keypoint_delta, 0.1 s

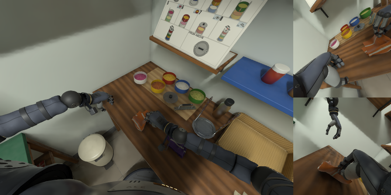R 3 626 319, -45 79 42, -57 -61 55, 0, tips 15 38 124, 21 51 126, 4 51 126, -12 47 122, -27 49 109. L -229 564 375, 5 100 7, -58 9 -81, 40, tips 15 -20 125, 21 -75 125, 4 -75 125, -13 -75 122, -28 -77 109. Base. Head 8 52. Camera 697, 0 79 62, 100 0 0

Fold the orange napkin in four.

R486479510500500500500500500t502516494i499490496m501495497r500500500l499499500 L500500500497500496502500504t500500500i500500500m500500500r500500500l500500500 B500500500 E501500
